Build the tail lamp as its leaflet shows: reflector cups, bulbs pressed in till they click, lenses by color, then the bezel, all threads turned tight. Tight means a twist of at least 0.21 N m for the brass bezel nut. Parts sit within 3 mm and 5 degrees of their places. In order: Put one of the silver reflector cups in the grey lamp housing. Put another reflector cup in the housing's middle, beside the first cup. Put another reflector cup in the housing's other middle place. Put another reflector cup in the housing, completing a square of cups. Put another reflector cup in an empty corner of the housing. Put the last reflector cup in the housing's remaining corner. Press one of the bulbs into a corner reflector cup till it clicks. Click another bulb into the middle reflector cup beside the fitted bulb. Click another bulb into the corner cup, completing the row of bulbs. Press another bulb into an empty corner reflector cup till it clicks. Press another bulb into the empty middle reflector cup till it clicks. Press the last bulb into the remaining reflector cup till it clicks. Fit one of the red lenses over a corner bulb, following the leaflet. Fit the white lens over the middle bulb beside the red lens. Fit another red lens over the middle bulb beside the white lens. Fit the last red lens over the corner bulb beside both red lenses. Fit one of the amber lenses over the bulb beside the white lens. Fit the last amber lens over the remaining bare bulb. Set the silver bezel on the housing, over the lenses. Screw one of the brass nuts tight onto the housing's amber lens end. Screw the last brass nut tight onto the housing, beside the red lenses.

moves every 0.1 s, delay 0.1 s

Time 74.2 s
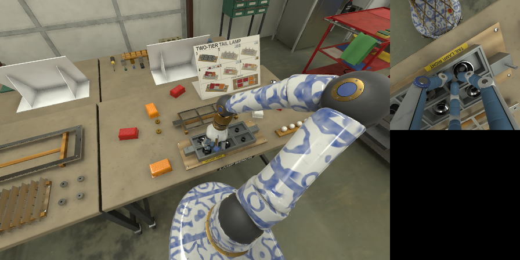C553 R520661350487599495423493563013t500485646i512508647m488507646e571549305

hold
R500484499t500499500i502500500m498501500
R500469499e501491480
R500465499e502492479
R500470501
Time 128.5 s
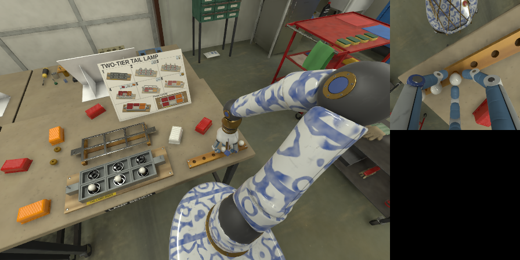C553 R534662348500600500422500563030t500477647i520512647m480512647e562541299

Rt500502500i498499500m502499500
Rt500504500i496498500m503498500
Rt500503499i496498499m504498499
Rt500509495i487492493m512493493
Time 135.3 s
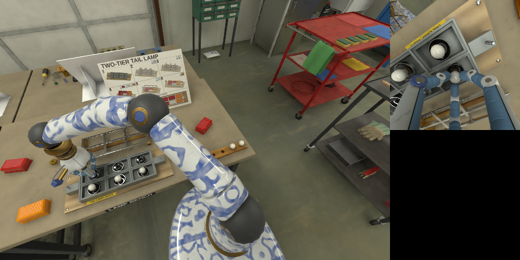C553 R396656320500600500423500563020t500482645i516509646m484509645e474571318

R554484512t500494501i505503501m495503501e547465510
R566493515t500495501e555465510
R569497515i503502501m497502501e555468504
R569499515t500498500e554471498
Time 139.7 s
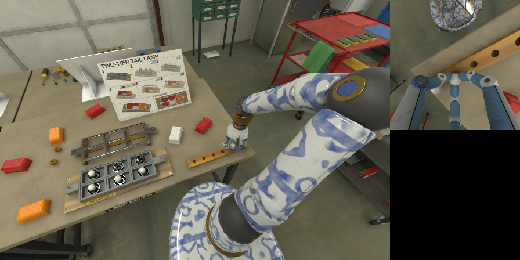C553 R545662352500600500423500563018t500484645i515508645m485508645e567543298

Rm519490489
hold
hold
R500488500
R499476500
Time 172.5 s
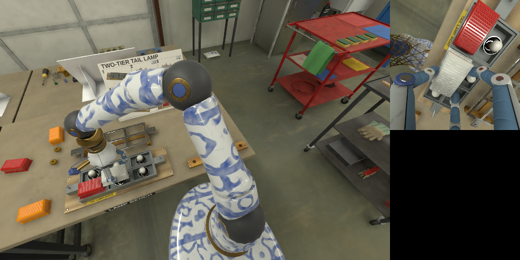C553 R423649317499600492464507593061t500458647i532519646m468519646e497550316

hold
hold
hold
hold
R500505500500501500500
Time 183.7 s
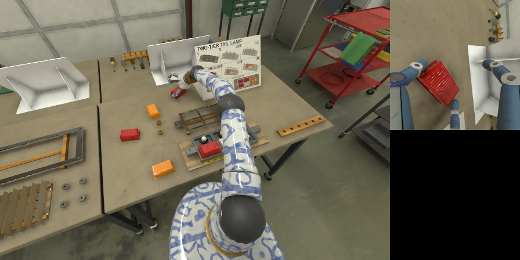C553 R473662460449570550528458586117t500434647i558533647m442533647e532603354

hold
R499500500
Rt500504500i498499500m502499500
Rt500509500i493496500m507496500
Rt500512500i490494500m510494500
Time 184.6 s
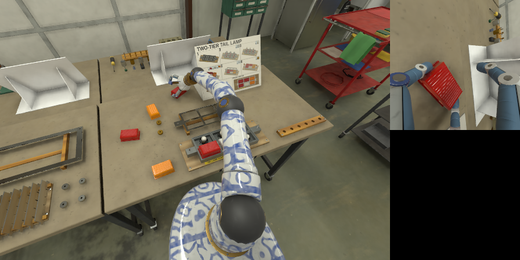C553 R473664461449569551528458586095t500443647i546527647m451529647e532604354

Rt500503500i494497500m507493500
Rt500506500m506495500
Rt500513499i490494499m511492499
Rt500513500m511491499
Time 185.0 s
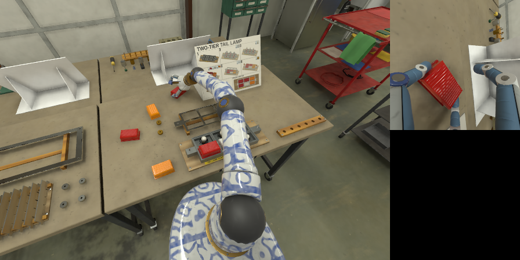C553 R473664461449569551528458586091t500441647i541524647m453528647e532604354

Rt500513500i494496499m511489499
Rt500510500m510487499
R500497499
R501488497
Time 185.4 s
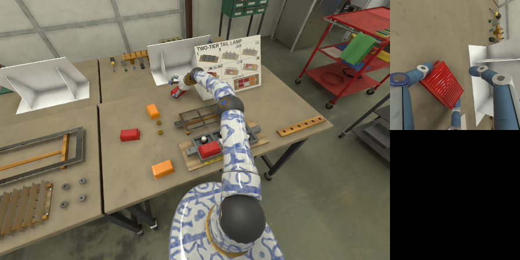C553 R473664461449569551528458586083t500444647i533519646m455530647e532604354

R502475494m509485499
R503459489
R505449483499501500500
R513450470498503500500e528444479
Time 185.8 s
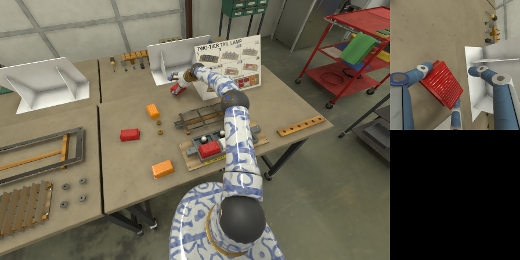C553 R473654458449569551528457586083t500443647i533519646m454529647e535595352

R524459458497505500500
R534474449497507499500
R539488445497508499500
R541497444496509499500
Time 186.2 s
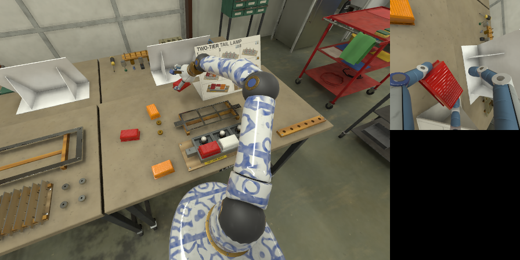C553 R482638443453570553535459584083t500443647i533519646m454528647e548570340

R542500444496510499500
R541501444497510499500
R541501444497510500500
R541501444497511500500
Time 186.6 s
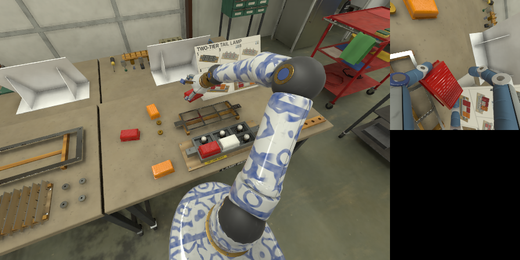C553 R500637420462572558547461580083t500443647i533519646m454528647e554550320

R541501444497511500500
R540501446498510500500
R539502448498508500500
R535504454498507500500
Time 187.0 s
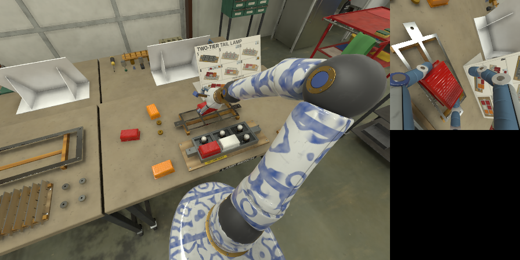C553 R517637397471573561559463572083t500443647i533519646m454528647e557539299

R530506460499506500500
R523511469499504500500
R517515477499503500500
R511516486
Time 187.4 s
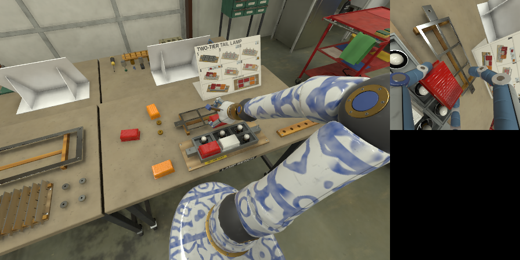C553 R530640380476574563565464567083t500443647i533519646m454528647e561536284

R507514492
R503509496
hold
hold
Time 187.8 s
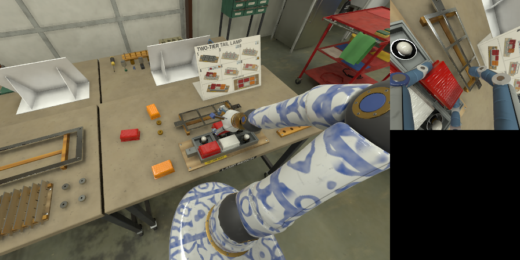C553 R533645375477574563566465566083t500443647i533519646m454528647e564538284

hold
R501505498499501501500
R502511495499502502500
R501515495499501503500
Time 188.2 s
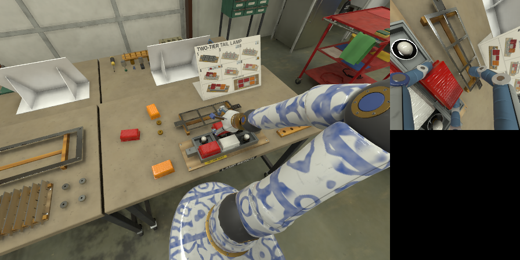C553 R533646375477575563567465566083t500443647i533519646m454528647e564538285

R500515497
R500512499
R500509500500501500500
R502505501
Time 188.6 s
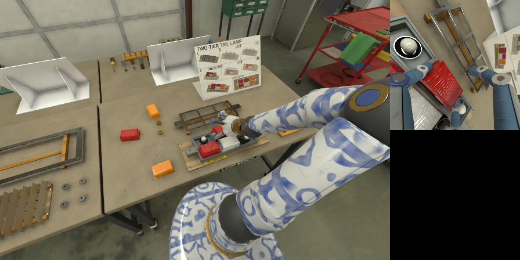C553 R533652373475574562568468566083t500443647i533519646m454528647e567540289

R503501503t501508500m508492500
Rt500503500m502496500
Rt500499500m499500500
Rt500499500i501501500m499500500
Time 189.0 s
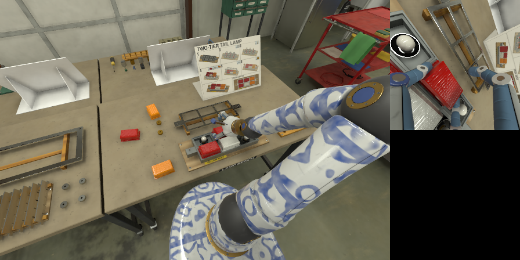C553 R534653374476574562569468565084t500443647i533519646m454529647e568541291

Rt500498500i502501500m499501500
Rt500498500i503502500m498501500
Rt500495500i507504500m495502500
Rt500492500i514508501m493503500
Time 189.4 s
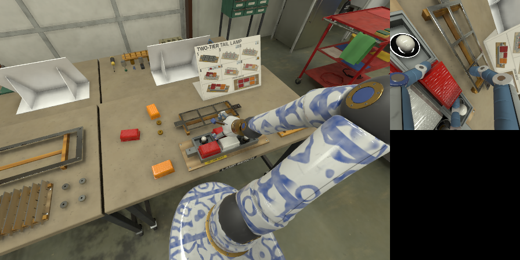C553 R534653374476574562569468565088t500440647i534520646m452530647e568541291

Rt500495500i517510501m496501500
Rt500499500
Rt500504500m500499500
Rt500505500
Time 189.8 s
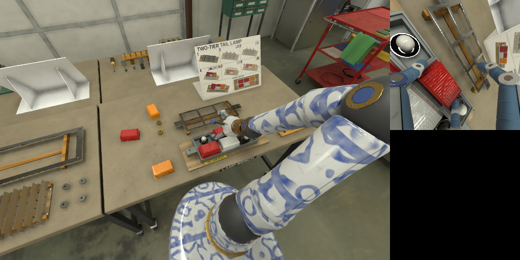C553 R534653374476574562569468565108t500434647i551529647m446532647e568541291

hold
hold
hold
R499500499
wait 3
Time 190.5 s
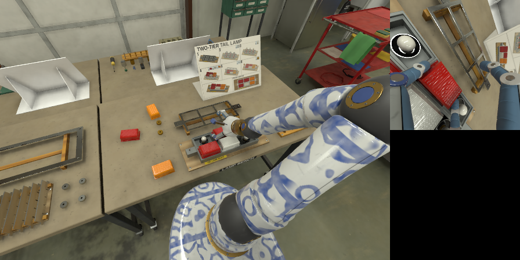C553 R534653374476574562569468565107t500439647i553531647m446531647e567541291

R493487501500499499500t500505500i495497500m504497500
R483476501499498498500t500511500i491495500m509495500
R463479500496496495500i491495500m510494500
R447489501494494493500t500501500i497498500m504498500
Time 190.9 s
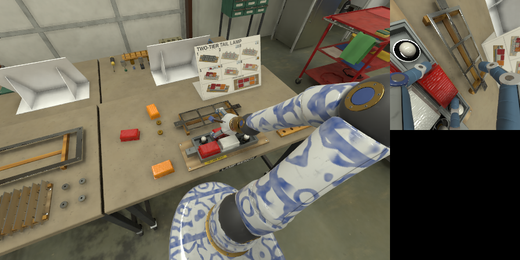C553 R531648374476575562567467566098t500444647i549528647m450529647e563538288

R446495503495493492500t500503500i493496500m507496500
R456498501496493493500t500495500i499499500m502499500
R464498501496494494500t500501500
R462499501495493494500t500502500
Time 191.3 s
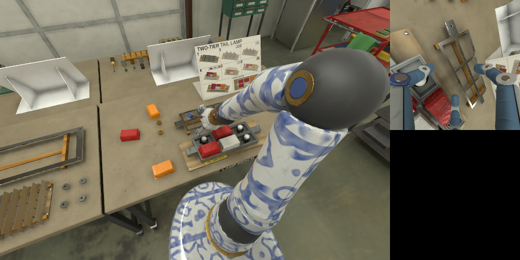C553 R511646375479582554557465574084t500448647i542524647m457525647e540532291

R457499501494492494500t500504500e473502507
R455499501494492493500e479504511
R452499501493491491500e480506517
R443499502491488490500e479509524
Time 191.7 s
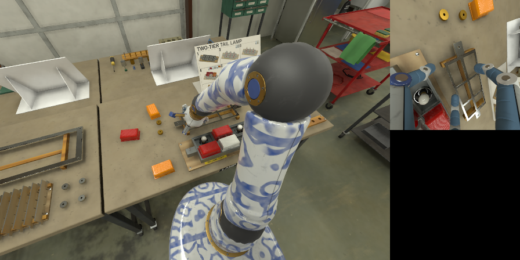C553 R494645375482587545546467582084t500449647i543525647m457525647e528532294

R435500502490486490500e477514533
R431500502489485490500
R432499502489486491500
R432499502489486492500
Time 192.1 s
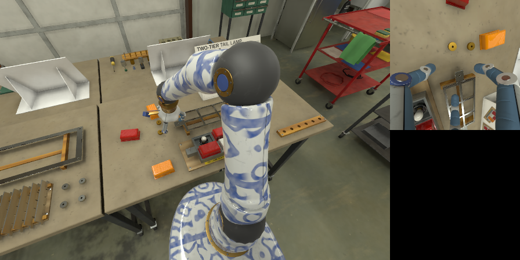C553 R469645376489595530525474593084t500450647i543525647m457525647e518538307

R434500502489486493500
R435501502490486495500
R438503502491488496500
R446508502493490497500
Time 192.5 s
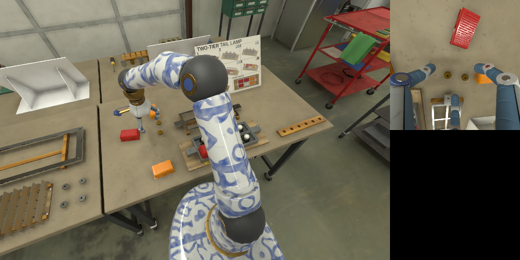C553 R441646376496599512503488599084t500450647i543525647m457525647e503553322

R456514502494492497500
R469520502496494498500
R478522501497496500500
R486520501499498501500
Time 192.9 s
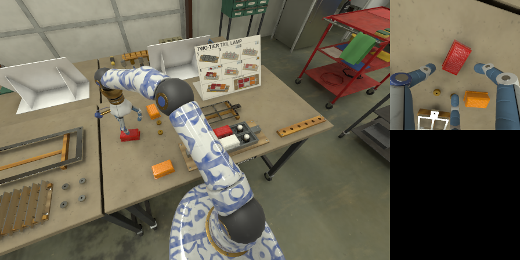C553 R422651376500600501491499600084t500450647i543525647m457525647e487571329

R492515501500499500500
R496507501
hold
R500499500500500501500
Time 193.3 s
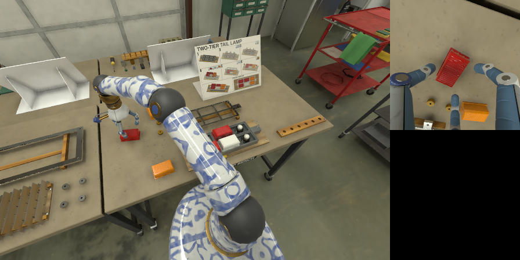C553 R418658376501600500488500599084t500450647i543525647m457525647e483578331

hold
R501504501
R503514502500499500500
R504522503
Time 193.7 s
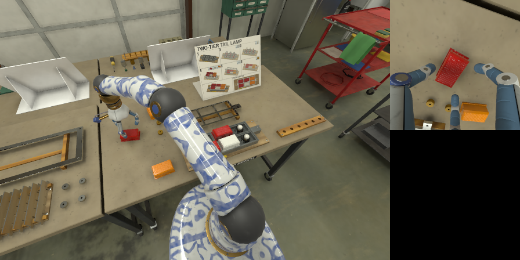C553 R418658377500600500488500599084t500450647i543525647m457525647e483578331

R502522502500499500500
R501515500
R500507500
hold
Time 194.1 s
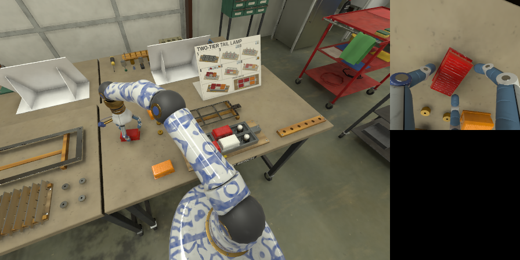C553 R419666377500600500487500599084t500450647i543525647m457525647e482581332

R500500500
Rt500504500i496498500m504498500
Rt500510500i491495500m509495500
Rt500512500i490494500m510494500
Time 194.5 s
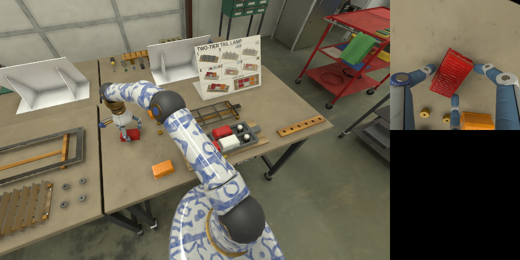C553 R419667377500600500487500599080t500452647i542524647m459524647e482581332

Rt500512500i490494500m510494500
Rt500501499i498499499m502498499
Rt500504498i496496498m504496498
Rt500508497i493494497m507494497
Rt500509498i494494498
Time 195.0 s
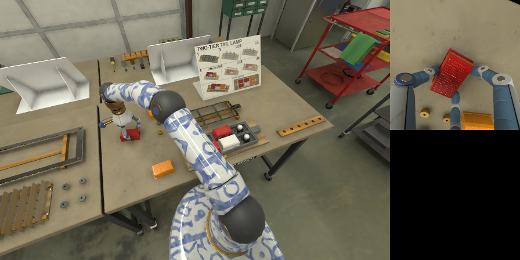C553 R419667377500600500487500599065t500458647i534521646m466521646e482581332

Rt500510498i492494498m508494498
Ri494495499
Rm506493499
Rt500509499i497495500m504493499
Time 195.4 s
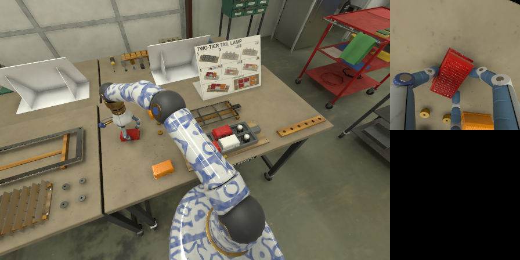C553 R419667377500600500487500599059t500458646i530520645m470520645e482581332

hold
R500495500i498494499m502493499
R500485500i496495498m504495498e504495500
R501472500e506490499
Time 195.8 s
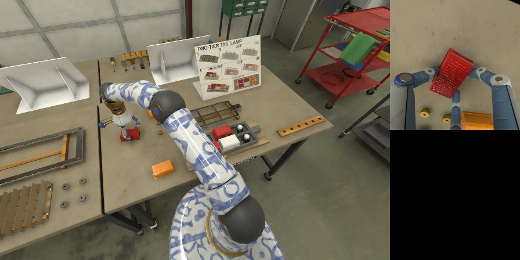C553 R419666377500600500487500599059t500458647i529520646m471519646e482581332

R502458500
R509450499499499500500
R526452496498498500500
R544463495497497499500
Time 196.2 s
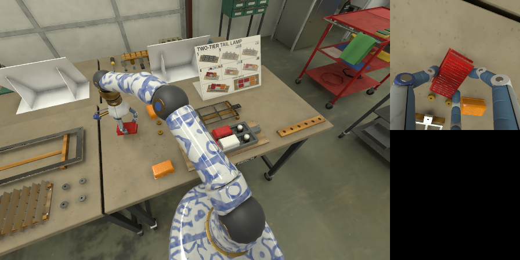C553 R420651377500600500486500599058t500458647i529520645m471520645e486574331

R558477493496496499500
R563490492496495499500
R566497492495495499500
R567500492495495499500
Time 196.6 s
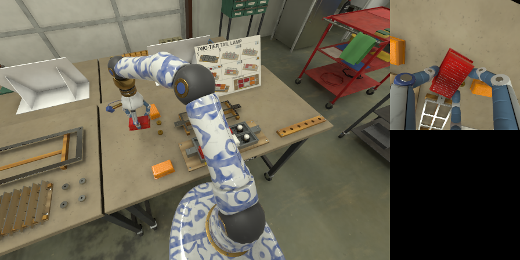C553 R441640374500600496481504598058t500458647i529520645m471520645e503558328

R566501492495495499500e542481490
R566501492494495499500
R566500493494495499500
R565500493495495499500
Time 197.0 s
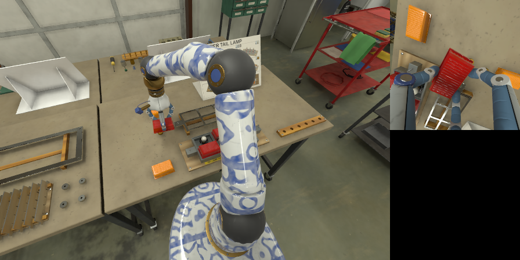C553 R469640371501599490474510596058t500458647i529520645m471520645e521548323

R562501492495495499500
R557502493495496500500
R551504494496496500500
R543508495497497499500
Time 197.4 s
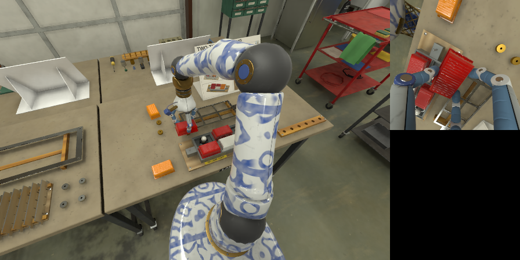C553 R494640367501599484467516593058t500458647i529520645m471520645e532542316

R533512496498498499500
R524515497
R515515498
R508512499
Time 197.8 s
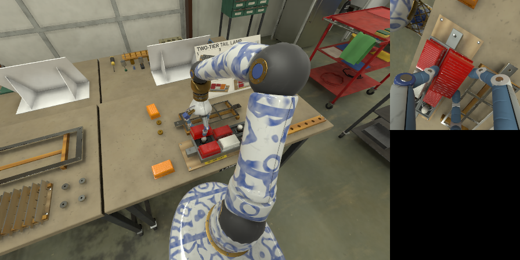C553 R509645365502598481464519592058t500458647i529520645m471520645e537542314

R503506500
hold
R500500500
hold
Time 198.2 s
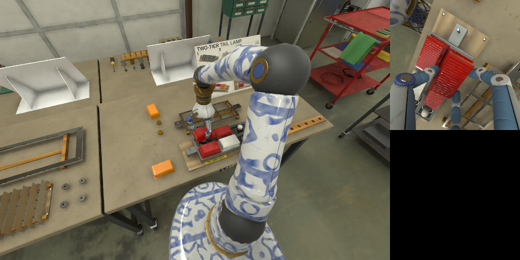C553 R511648365502598481465519592058t500458647i529520645m471520645e538542315

R500502499
R500506498
R500511497
R500513498500499501500e505504506
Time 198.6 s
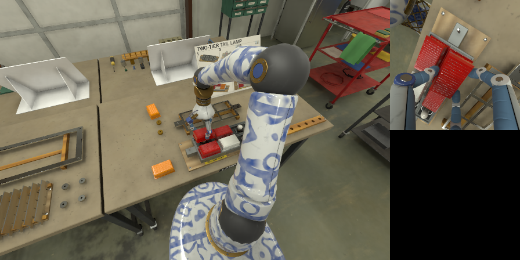C553 R511650365502598481465519592058t500458647i529520645m471520645e538543315

R500512499501499501500
R500509500
R500506501
R502503502
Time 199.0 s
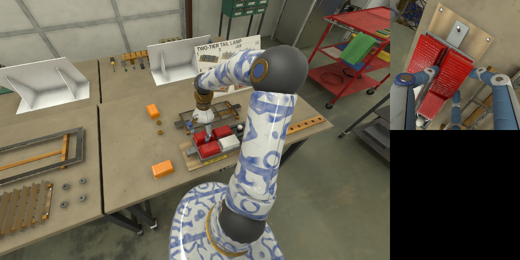C553 R511655364502598481464518591058t500458647i529520645m471520645e539544318

R503501503t500506499i498497500m502496500
Rt500501500i500499500m500499500
R500499501t500499500i501500500m499500500
Rt500499500i501501500m499501500
Rt500498500i502501500m498501500
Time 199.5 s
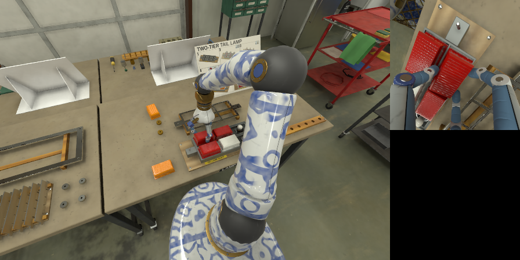C553 R512656365502598482464518591060t500457647i530520646m471520645e540545319

Rt500498500i503501500m497501500
Rt500498500
Rt500499500i504502500m496502500
Rt500501500i505501501m495501501
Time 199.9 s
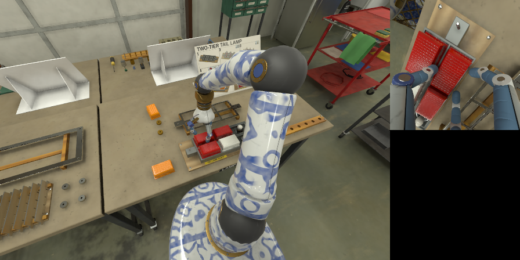C553 R512656365502598482464518591065t500454647i532521646m468521645e539545319

Rt500502500
R500499500i503500501m496500501
R499498500i502500500
R499497500
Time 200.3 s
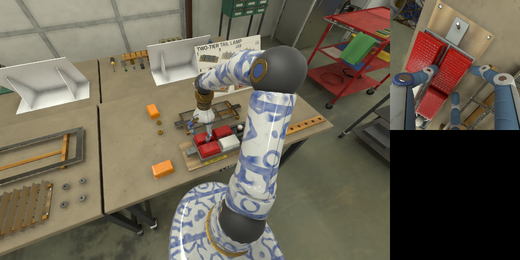C553 R512655365502598482464518591071t500455647i537522646m464522646e539545318

R499495499i501500500
R500494499
R500492499
R500493500
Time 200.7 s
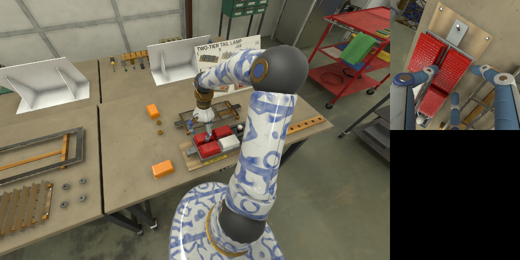C553 R511654365502598482464518591072t500456647i538522646m462522647e539544317

R500496500
hold
hold
R493489494t500496500i504502500m496502500
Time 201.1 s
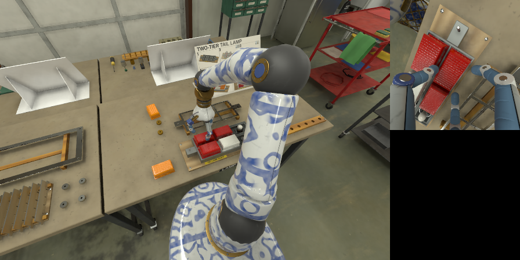C553 R511652365502598482464518591072t500456647i538522646m462522647e539543316

R484480488501500500500t500494500i505503500m494503500
R469482476503500500500
R457491467504499501500
R450496461505498501500
